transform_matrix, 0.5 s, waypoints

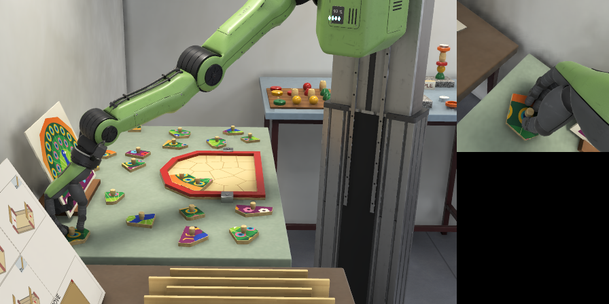R 679 -344 809, -1 22 -97, 70 -69 -17, 18, tips 15 31 124, 24 64 125, 7 62 125, -10 40 66. Base. Camera 1446 609 1404, -77 -54 -34, -58 81 1
matrix: 0.712 0.702 -0.014 0.679 0.686 -0.692 0.225 -0.344 0.148 -0.169 -0.974 0.809; gripper: 0.018; thumb: 0.015 0.031 0.124; index: 0.024 0.064 0.125; middle: 0.007 0.062 0.125; ring: -0.010 0.040 0.066
base: 0.000 0.000 0.000

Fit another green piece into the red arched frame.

matrix: 0.712 0.702 -0.013 0.679 0.686 -0.692 0.224 -0.344 0.149 -0.168 -0.974 0.807; gripper: 0.003; thumb: 0.015 0.036 0.125; index: 0.024 0.055 0.125; middle: 0.007 0.054 0.125
base: 0.001 0.000 -0.001
